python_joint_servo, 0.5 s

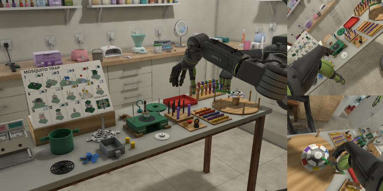R joints 66 42 -72 72 110 -83 -89, 484 -203 112, 1 0 -100, -40 92 0, 14, tips 15 32 124, 23 61 126, 6 61 126, -10 40 66, -21 39 60. L joints 94 117 -77 122 107 -70 -15, 289 452 311, 0 -1 -100, -94 35 0, 96, tips 15 12 123, 21 -106 124, 4 -106 125, -13 -107 122, -28 -104 102. Torso joints 440. Base. Camera -386 1272 646, 71 -62 -33, -66 -75 -2
right.servo_j([1.155, 0.726, -1.264, 1.257, 1.915, -1.452, -1.553])
right.gripper.move(0.014)
right.move_thumb(0.015, 0.032, 0.124)
right.move_index(0.023, 0.061, 0.126)
right.move_middle(0.006, 0.061, 0.126)
right.move_ring(-0.010, 0.040, 0.066)
right.move_little(-0.021, 0.039, 0.060)
left.servo_j([1.648, 2.042, -1.340, 2.128, 1.868, -1.218, -0.258])
left.gripper.move(0.096)
left.move_thumb(0.015, 0.012, 0.123)
left.move_index(0.021, -0.106, 0.124)
left.move_middle(0.004, -0.106, 0.125)
left.move_ring(-0.013, -0.107, 0.122)
left.move_little(-0.028, -0.104, 0.102)
torso.move(0.440)
base.move(0.000, 0.000, 0.000)

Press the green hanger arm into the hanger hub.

right.servo_j([1.115, 0.725, -1.267, 1.253, 1.901, -1.422, -1.572])
right.move_thumb(0.015, 0.033, 0.124)
right.move_index(0.023, 0.062, 0.126)
right.move_middle(0.006, 0.062, 0.126)
right.move_little(-0.021, 0.039, 0.059)
left.servo_j([1.647, 2.037, -1.339, 2.126, 1.865, -1.218, -0.255])
